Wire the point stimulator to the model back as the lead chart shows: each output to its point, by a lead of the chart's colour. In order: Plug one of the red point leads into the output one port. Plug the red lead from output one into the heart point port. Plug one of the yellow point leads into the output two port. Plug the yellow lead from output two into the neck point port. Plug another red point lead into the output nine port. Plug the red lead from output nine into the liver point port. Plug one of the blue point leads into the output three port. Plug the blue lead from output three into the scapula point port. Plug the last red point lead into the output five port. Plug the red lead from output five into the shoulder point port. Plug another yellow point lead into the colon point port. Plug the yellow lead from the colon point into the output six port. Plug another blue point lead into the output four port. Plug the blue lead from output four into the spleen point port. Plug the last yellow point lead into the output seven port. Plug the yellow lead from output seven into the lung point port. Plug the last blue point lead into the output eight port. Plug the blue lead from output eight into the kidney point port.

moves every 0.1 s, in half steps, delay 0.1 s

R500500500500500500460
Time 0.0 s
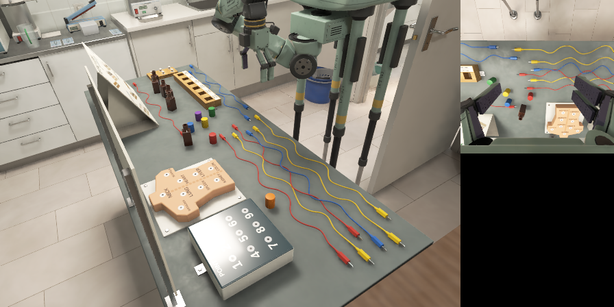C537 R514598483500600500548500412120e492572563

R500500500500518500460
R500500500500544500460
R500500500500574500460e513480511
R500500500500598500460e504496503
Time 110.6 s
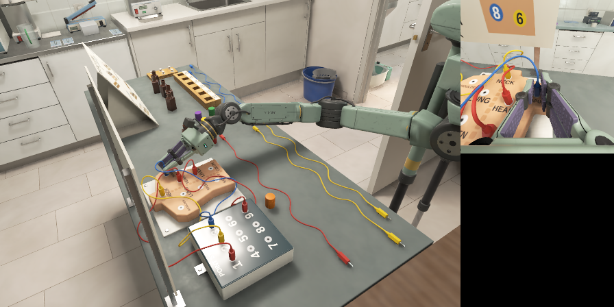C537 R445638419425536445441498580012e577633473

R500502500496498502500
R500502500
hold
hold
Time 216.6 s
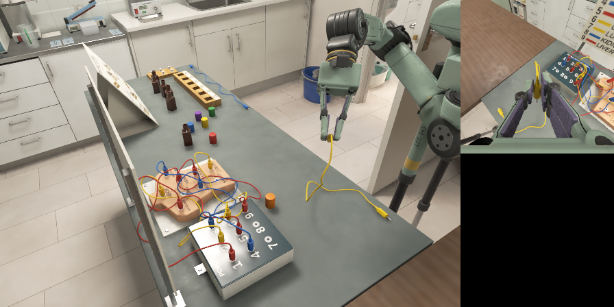C537 R549592382475566429405499532013e619581490

R454522414480518509500e444502480
R430536433479518511500e434522483
R413546452481518510500e435530485
R408550463482518509500e437534484
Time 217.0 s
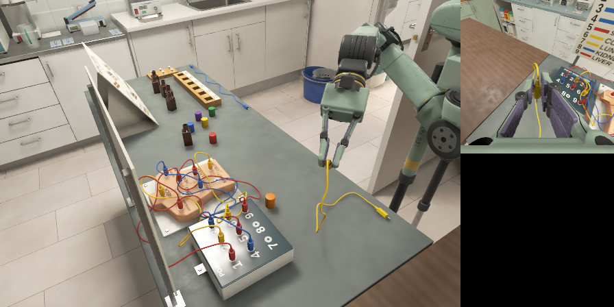C537 R541595364462555425410499544013e608581486

R406554469483518511500e440536482
R412562472483518511500e445536482
R421574476485516510500e449540482
R438584481488514511500e450566488
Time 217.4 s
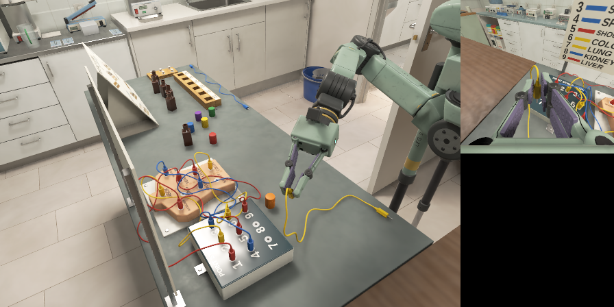C537 R522606357450543425416499555013e595589482

R457592487491512509500e454600495
R478584494494510506500e467610502
R494564501e487582505
R501540502e496550505
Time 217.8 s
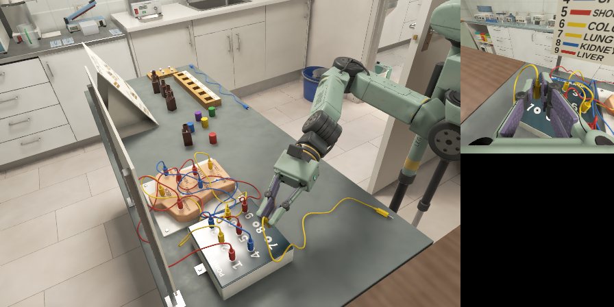C537 R512624354442535427421498562013e586605481

R500522500e498520501
R499508498e498508501
R497508499500500500500e499502498
hold
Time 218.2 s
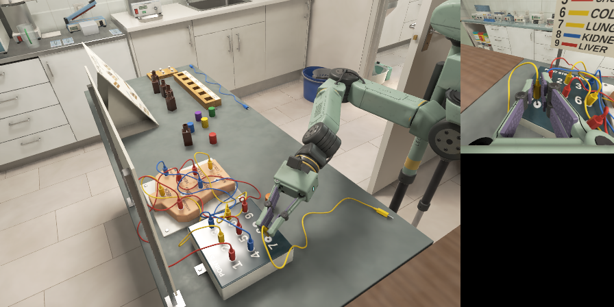C537 R512629354441535427422498562013e585612481

R499504498
hold
hold
R500500500
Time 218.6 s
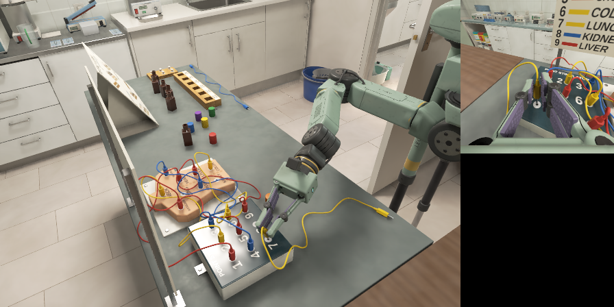C537 R512630354441534427422498562013e585612481

R500502500
R499506498
R498512496
R496514497
R500512500
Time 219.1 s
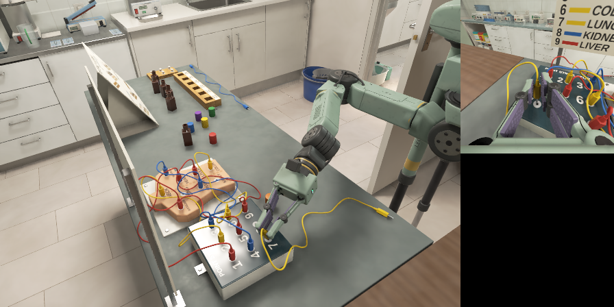C537 R512631353441534427422498562013e584614481

R503508505
R507502508
R507502510
R507504510
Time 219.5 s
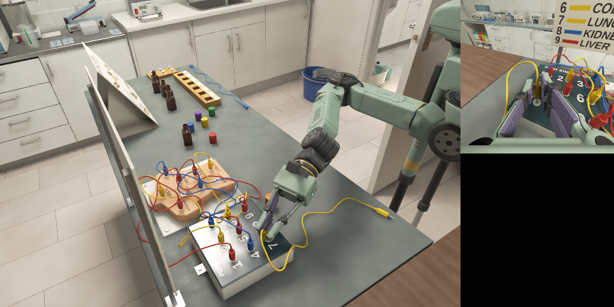C537 R512632354441534427422498562014e585615481

R507504510
R507504508
R502506504
R500506500
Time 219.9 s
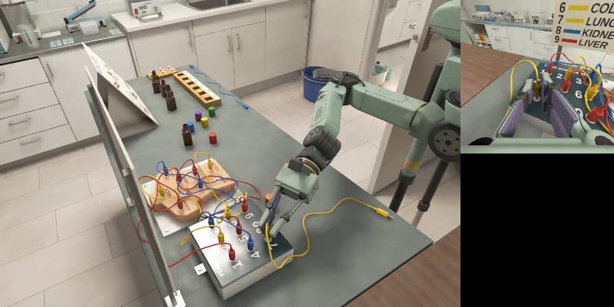C537 R513632356441534427422498562014e587615483

hold
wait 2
R499508498502500499493
R499512498
R500518500
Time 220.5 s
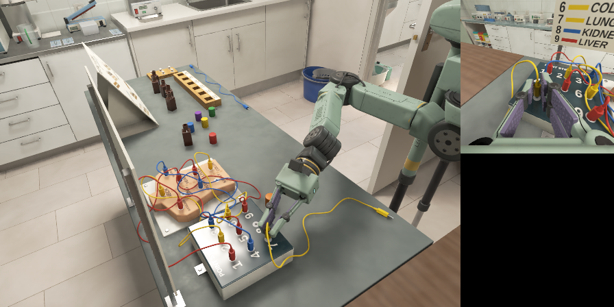C537 R513633356441534427422498562013e587616483

R500520500501500497500
R500526500
R499528498504500495500
R498526496507500492500e494480497
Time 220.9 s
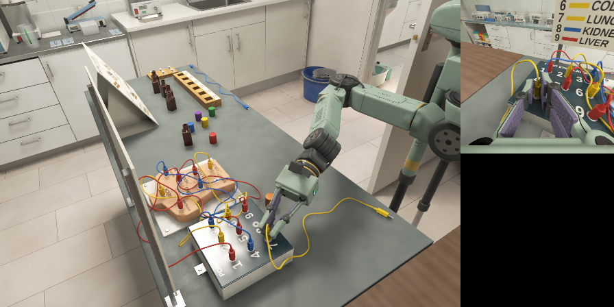C537 R513634356441533427422498562012e587618483

R498516496507500492500e493462492
R499510498504500495500e495478496
R500504500500502500500e502510504
R500502500497500499500e499514503
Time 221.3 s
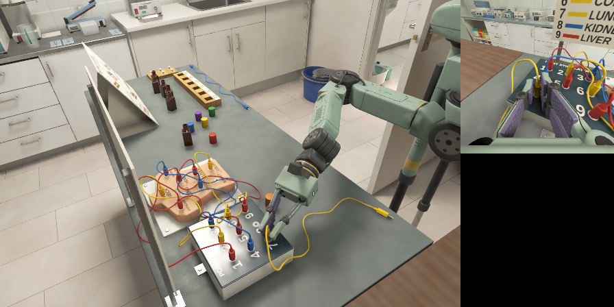C537 R513635356441536427422498562012e587615482

R499502498497500499500e499506498
R499502498
hold
hold
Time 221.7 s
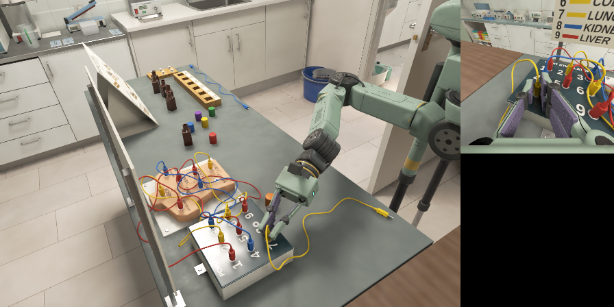C537 R513635356441535427422498562012e587616483

R499502498500500500510
R499502498500500500508
hold
R500500500
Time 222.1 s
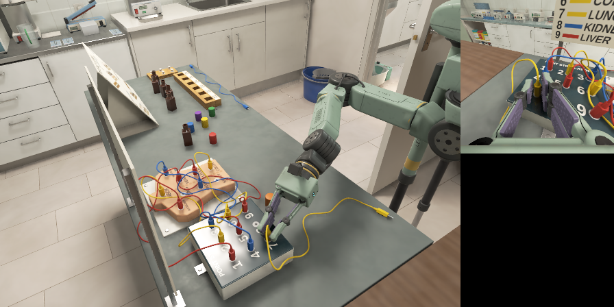C537 R513635355441535427422498562019e587616483

R502498504
R517490518
R532478538
R547466550504504498500
